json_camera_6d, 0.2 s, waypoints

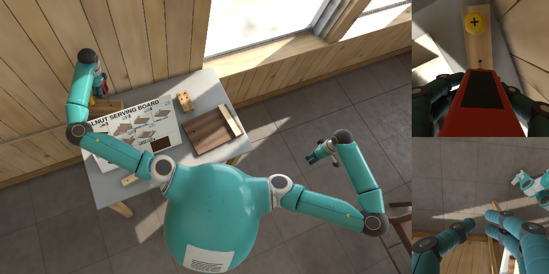R 483 95 1229, -9 37 92, -86 44 -26, 13, tips 0 -16 145, 12 14 146, -12 14 146. L -477 -220 1273, -9 37 92, 9 -92 38, 35, tips 0 26 145, 12 -26 146, -12 -26 146. Base. Camera 1359, 9 -38 -92
{"right": {"position": [0.483, 0.095, 1.229], "rotation": [0.506, 0.816, -0.280, -0.858, 0.442, -0.262], "gripper": 0.013, "thumb": [0.000, -0.016, 0.145], "index": [0.012, 0.014, 0.146], "middle": [-0.012, 0.014, 0.146]}, "left": {"position": [-0.477, -0.220, 1.273], "rotation": [-0.992, -0.116, -0.054, 0.087, -0.922, 0.377], "gripper": 0.035, "thumb": [0.000, 0.026, 0.145], "index": [0.012, -0.026, 0.146], "middle": [-0.012, -0.026, 0.146]}, "base": [0.000, 0.000, 0.000]}

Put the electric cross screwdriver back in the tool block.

{"right": {"position": [0.483, 0.095, 1.229], "rotation": [0.506, 0.816, -0.280, -0.858, 0.442, -0.262], "gripper": 0.013, "thumb": [0.000, -0.016, 0.145], "index": [0.012, 0.014, 0.147], "middle": [-0.012, 0.014, 0.147]}, "left": {"position": [-0.478, -0.218, 1.275], "rotation": [-0.992, -0.115, -0.056, 0.086, -0.922, 0.377], "gripper": 0.020, "thumb": [0.000, -0.007, 0.129], "index": [0.012, 0.000, 0.137], "middle": [-0.012, 0.000, 0.137]}, "base": [0.000, 0.000, 0.000]}
